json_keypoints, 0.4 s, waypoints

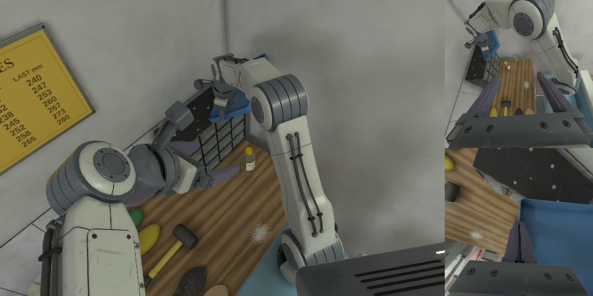R 750 -431 397, 19 -9 -98, 37 -92 16, 2. L 492 -123 695, 7 -73 -68, -100 -7 -3, 80. Camera 274 71 1087, 43 -44 -78, -77 -64 -6
{"right": {"points": [726.6, -420.0, 513.8, 745.7, -420.6, 394.9, 754.0, -441.1, 398.4]}, "left": {"points": [483.5, -35.2, 776.5, 441.6, -126.1, 693.6, 541.4, -119.6, 696.4]}}

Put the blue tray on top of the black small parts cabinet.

{"right": {"points": [780.9, -404.2, 472.1, 851.7, -394.3, 375.2, 853.6, -414.2, 376.6]}, "left": {"points": [483.4, -35.1, 776.6, 441.5, -126.1, 693.6, 541.3, -119.6, 696.4]}}
